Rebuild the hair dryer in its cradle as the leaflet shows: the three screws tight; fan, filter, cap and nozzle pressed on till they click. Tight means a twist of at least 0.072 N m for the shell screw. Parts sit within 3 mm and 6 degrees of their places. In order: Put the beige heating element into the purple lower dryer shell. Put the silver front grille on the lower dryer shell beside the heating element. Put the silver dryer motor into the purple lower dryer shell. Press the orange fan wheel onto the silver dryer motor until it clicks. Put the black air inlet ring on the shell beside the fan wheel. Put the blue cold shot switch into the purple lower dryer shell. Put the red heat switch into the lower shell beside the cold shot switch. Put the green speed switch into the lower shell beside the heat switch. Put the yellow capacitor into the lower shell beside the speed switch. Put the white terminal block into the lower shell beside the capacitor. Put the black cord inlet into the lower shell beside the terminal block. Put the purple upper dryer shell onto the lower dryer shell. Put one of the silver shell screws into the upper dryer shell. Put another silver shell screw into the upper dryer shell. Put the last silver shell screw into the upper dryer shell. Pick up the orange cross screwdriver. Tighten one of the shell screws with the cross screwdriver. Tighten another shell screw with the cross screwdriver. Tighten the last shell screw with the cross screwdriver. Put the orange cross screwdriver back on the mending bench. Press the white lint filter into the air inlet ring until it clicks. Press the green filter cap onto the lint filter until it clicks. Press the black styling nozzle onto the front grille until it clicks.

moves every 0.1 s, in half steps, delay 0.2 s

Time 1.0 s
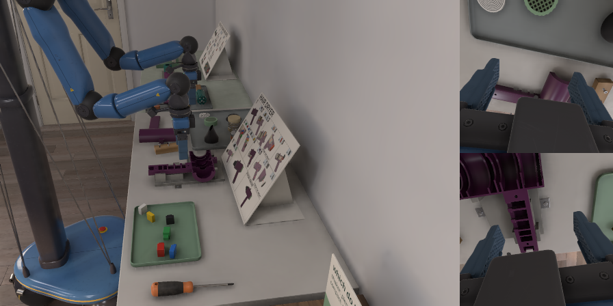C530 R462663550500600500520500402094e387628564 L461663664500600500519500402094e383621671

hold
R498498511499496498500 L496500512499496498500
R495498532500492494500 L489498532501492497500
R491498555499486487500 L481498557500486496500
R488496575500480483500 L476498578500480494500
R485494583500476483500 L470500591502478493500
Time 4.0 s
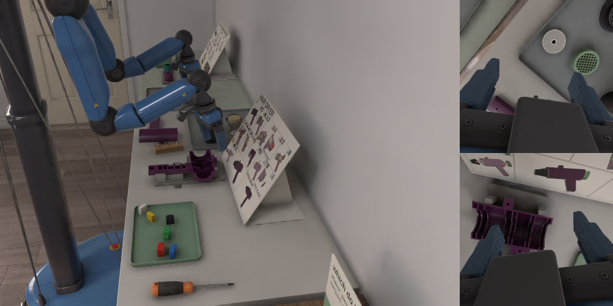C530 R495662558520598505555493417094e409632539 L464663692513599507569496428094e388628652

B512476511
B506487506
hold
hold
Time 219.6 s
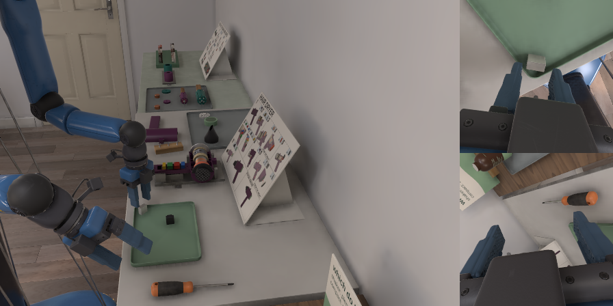C530 R453645406568572510428565524094e347620441 L434685508500600500444500417038e362620543

hold
hold
hold
hold
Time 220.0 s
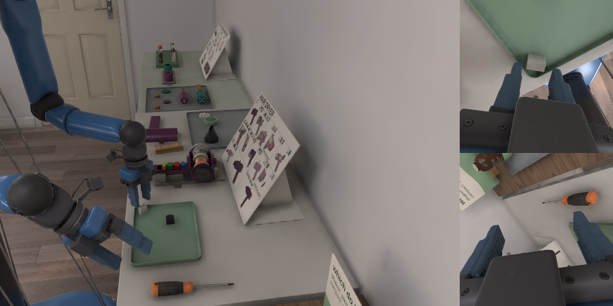C530 R453645406568572510428565524094e347620441 L434685508500600500444500417038e362620543

hold
hold
hold
hold
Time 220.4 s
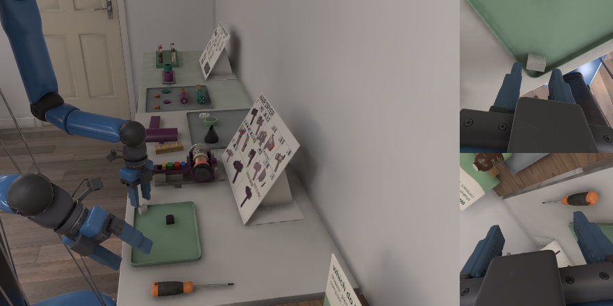C530 R453645406568572510428565524094e347620441 L434685508500600500444500417038e362620543

hold
hold
hold
hold
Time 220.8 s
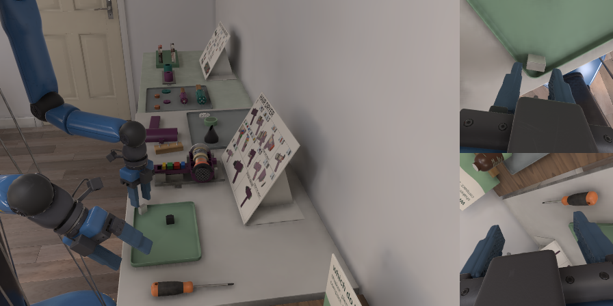C530 R453645406568572510428565524094e347620441 L434685508500600500444500417038e362620543

hold
hold
hold
hold
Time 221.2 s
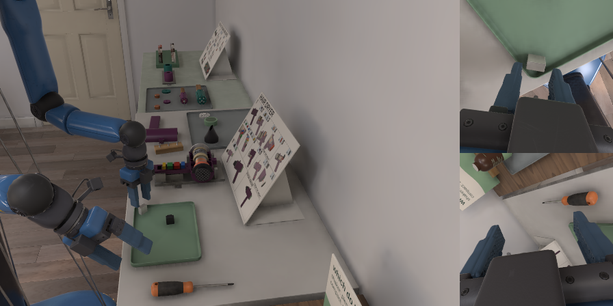C530 R453645406568572510428565524094e347620441 L434685508500600500444500417038e362620543

hold
hold
hold
hold
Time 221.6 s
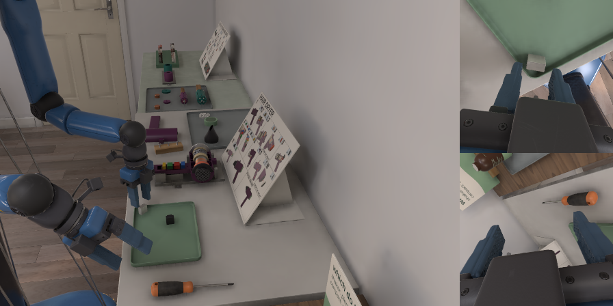C530 R453645406568572510428565524094e347620441 L434685508500600500444500417038e362620543

hold
hold
hold
hold
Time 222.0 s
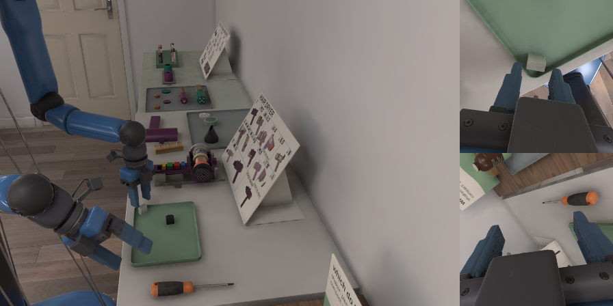C530 R453645406568572510428565524094e347620441 L434685508500600500444500417038e362620543

hold
hold
hold
hold
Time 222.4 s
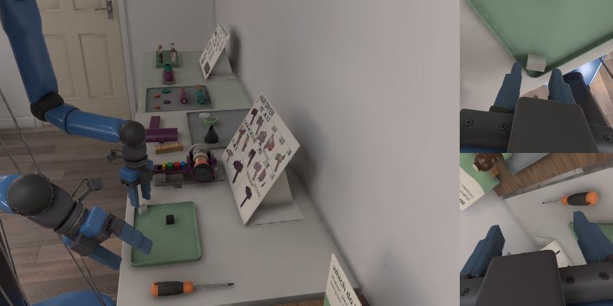C530 R453645406568572510428565524094e347620441 L434685508500600500444500417038e362620543

hold
hold
hold
hold
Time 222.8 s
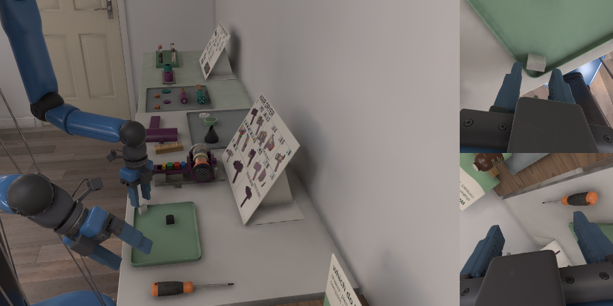C530 R453645406568572510428565524094e347620441 L434685508500600500444500417038e362620543

hold
hold
hold
L499514503
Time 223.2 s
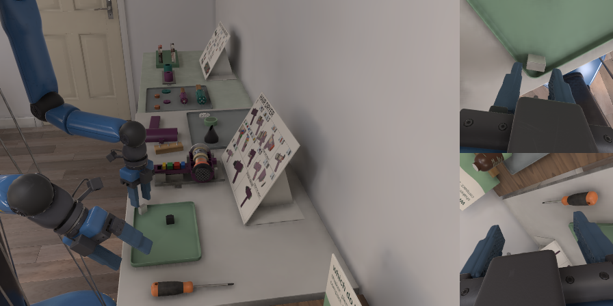C530 R453645406568572510428565524094e347620441 L434685508500600500444500417038e362620543

L499526503
L499526503
L501520502
L500512500
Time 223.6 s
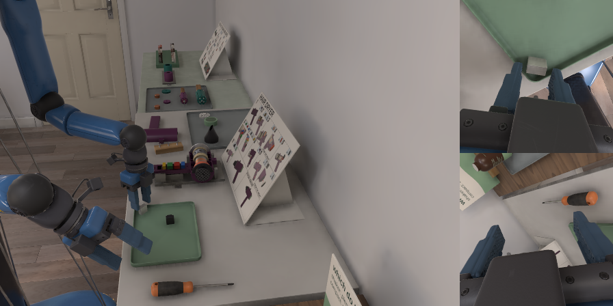C530 R453645406568572510428565524094e347620441 L434689509500600500444500417038e362620543

hold
hold
hold
hold
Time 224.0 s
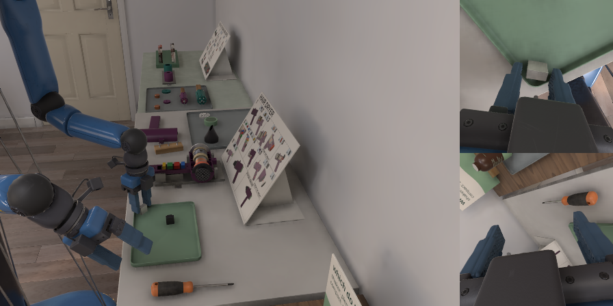C530 R453645406568572510428565524094e347620441 L434691509500600500444500417038e363620543

hold
hold
hold
hold
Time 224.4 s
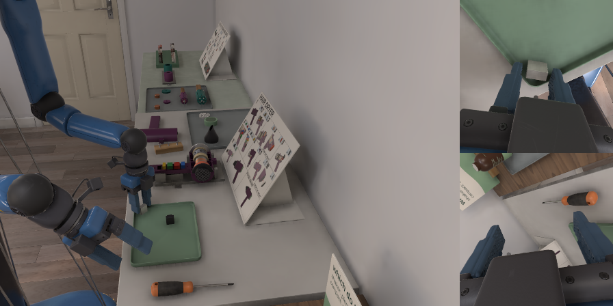C530 R453645406568572510428565524094e347620441 L434691509500600500444500417038e363620543

hold
hold
hold
hold
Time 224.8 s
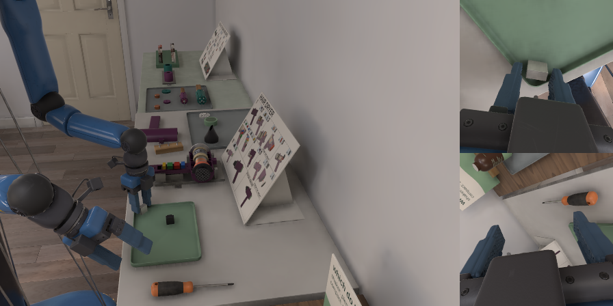C530 R453645406568572510428565524094e347620441 L434691509500600500444500417038e363620543

hold
hold
hold
hold
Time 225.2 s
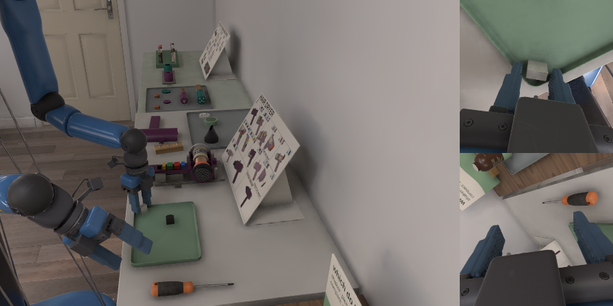C530 R453645406568572510428565524094e347620441 L434691509500600500444500417038e363620543

L500500500500500500462
hold
hold
hold
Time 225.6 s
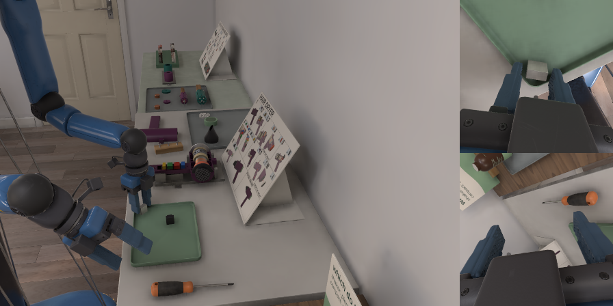C530 R453645406568572510428565524094e347620441 L434691509500600500444500417038e363620543

hold
hold
L500492500
L499472503
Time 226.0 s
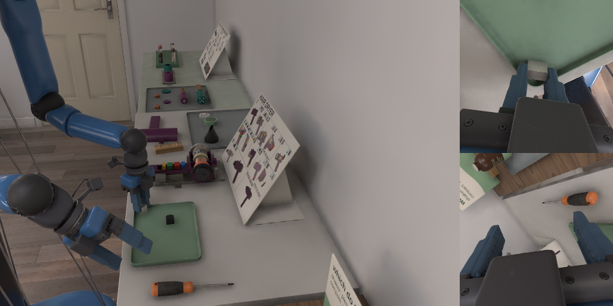C530 R453645406568572510428565524094e347620441 L434691509500600500444500417025e363620543

L501454513500494500500
L506444538500482500500
L510448565500472500500
L512462587500462500500
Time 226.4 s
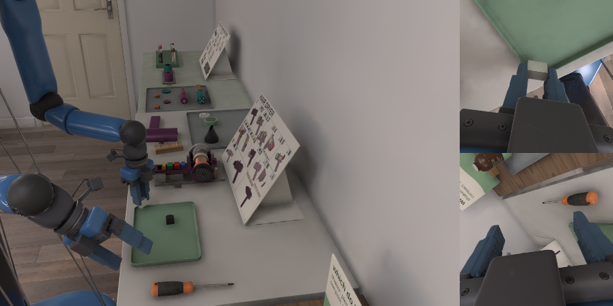C530 R453645406568572510428565524094e347620441 L434682512500600500449500414025e361620544

L513476602501454502500
L516486608501452502500
L516492608502452499500
L514498604502454499500
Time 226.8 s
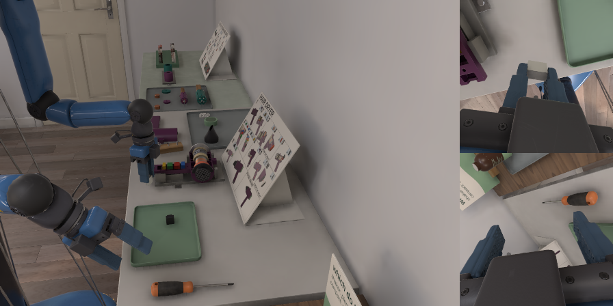C530 R453645406569572510428565524094e347620441 L437676533499600499479499402025e358620546

L514504593502460499500
L511508569502470499500
L506510545502480499500
L502506523503490501500
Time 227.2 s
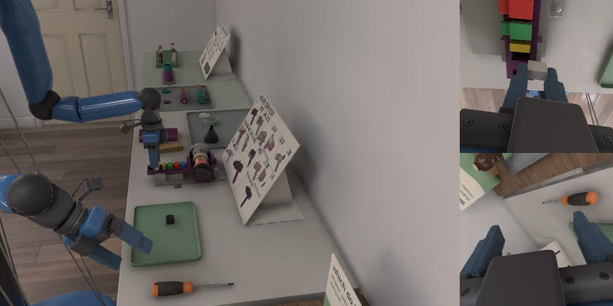C530 R453645406569572510428565524094e347620441 L440676553500600499508499400025e360620546

hold
hold
hold
hold
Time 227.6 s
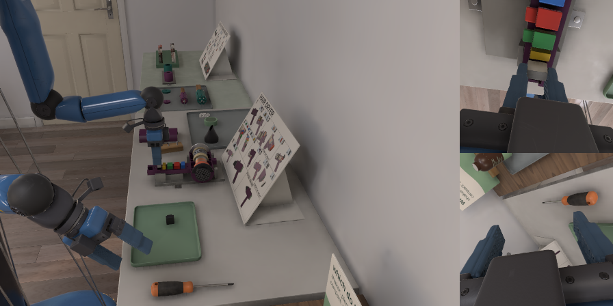C530 R453645406568572510428565524094e347620441 L440677556500600500513500401025e361620546

hold
hold
hold
hold
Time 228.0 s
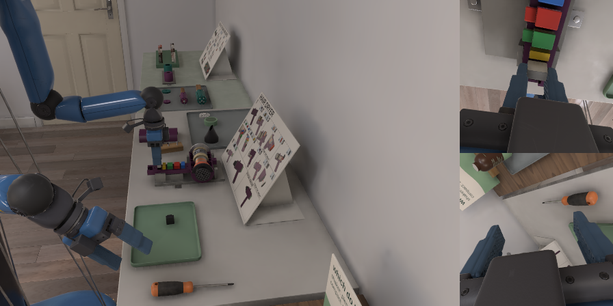C530 R453645406568572510428565524094e347620441 L440677556500600500512500401025e361620546

hold
hold
L500500500
hold
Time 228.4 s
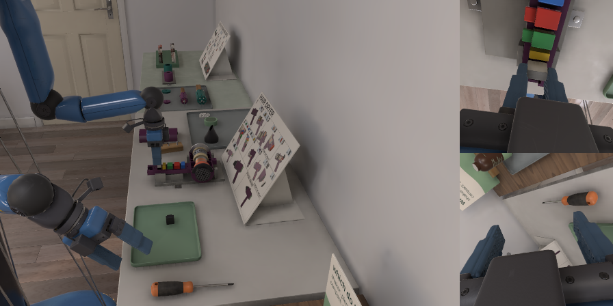C530 R453645406568572510428565524094e347620441 L440677556500600500512500401025e361620546

hold
hold
hold
hold
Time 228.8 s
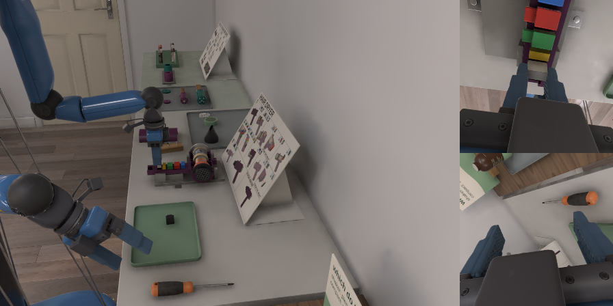C530 R453645406568572510428565524094e347620441 L440677556500600500512500401025e361620546

hold
hold
hold
hold
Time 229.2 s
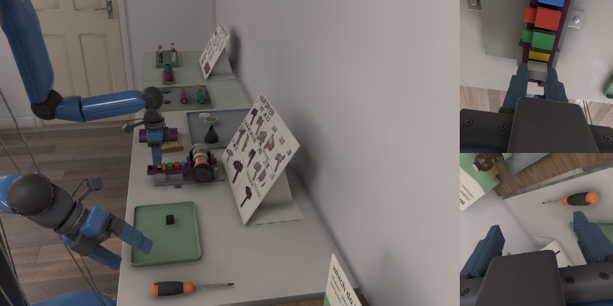C530 R453645406568572510428565524094e347620441 L440677556500600500512500401025e361620546

hold
hold
hold
hold
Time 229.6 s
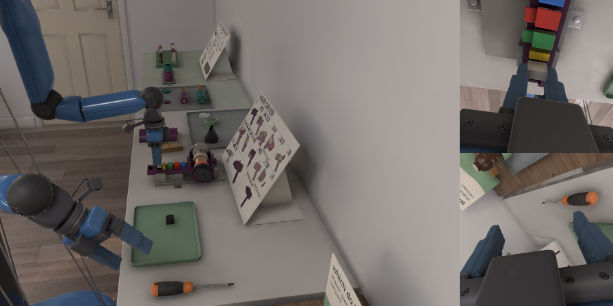C530 R453645406568572510428565524094e347620441 L440677556500600500512500401025e361620546

hold
hold
hold
hold
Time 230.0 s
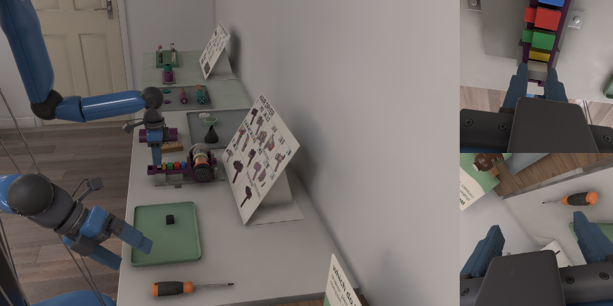C530 R453645406568572510428565524094e347620441 L440677556500600500512500401025e361620546

hold
hold
hold
hold
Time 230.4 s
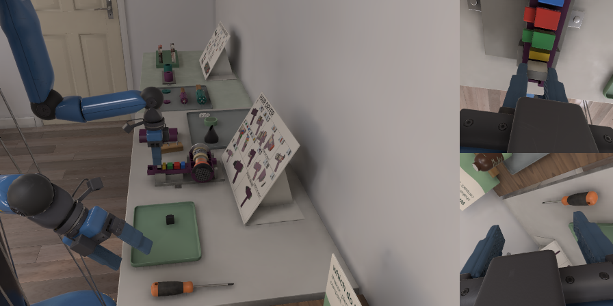C530 R453645406568572510428565524094e347620441 L440677556500600500512500401025e361620546

L500502500
L500506500
L499508498
L499508498
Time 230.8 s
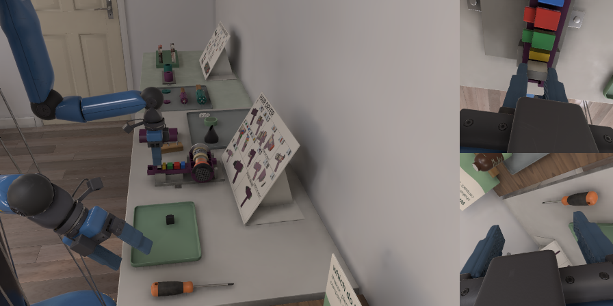C530 R453645406568572510428565524094e347620441 L440678556500600500512500401025e361620546

L500510500
L500510500
L500508500
L500508500
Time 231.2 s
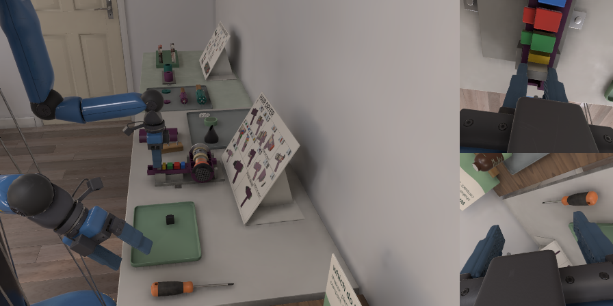C530 R453645406568572510428565524094e347620441 L440680555500600500512500401025e361620546

L500510500
L500510500
L500508500
hold
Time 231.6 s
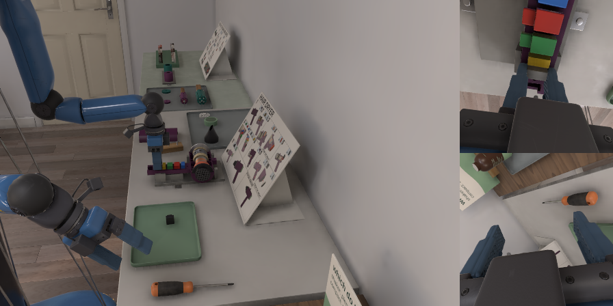C530 R453645406568572510428565524094e347620441 L440682555500600500512500401025e361620546

hold
hold
L500502500500500500515
L500502500500500500511
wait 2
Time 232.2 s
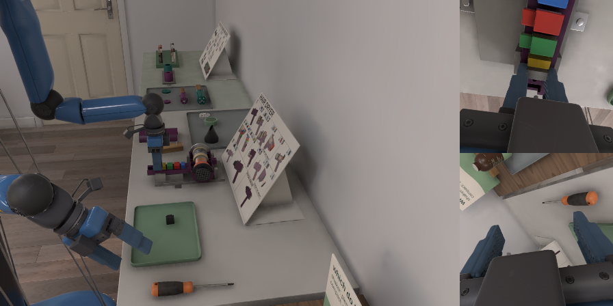C530 R453645406569572510428565524094e347620441 L440683555500600500512500401025e361620546

hold
hold
L500490500
L499468498500502500500
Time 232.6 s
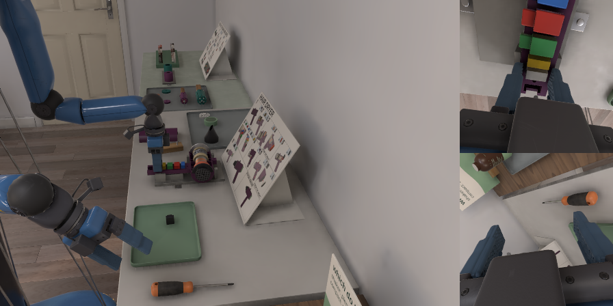C530 R453645406568572510428565524094e347620441 L440683555500600500512500401036e361620546

L504456481500514500500
L515464443500538500500
L526480413500560500500
L532496398500570500500
